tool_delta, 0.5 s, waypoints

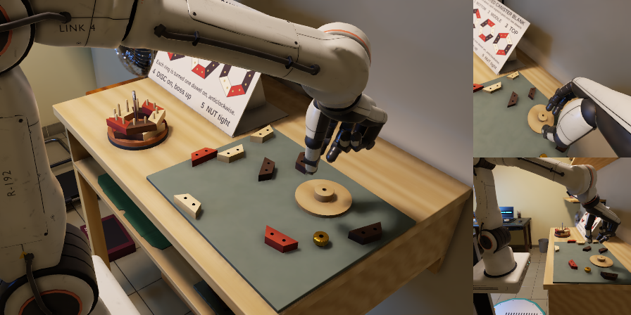R 161 511 736, -12 99 10, 58 -1 81, 34, tips 21 39 176, 34 94 178, 9 94 178, -14 57 94, -31 55 84. Base. Camera 661, 1 57 82, 100 -2 0

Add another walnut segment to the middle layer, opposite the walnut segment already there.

R426509528512502436499t500500500i500500500m500500500l500500500
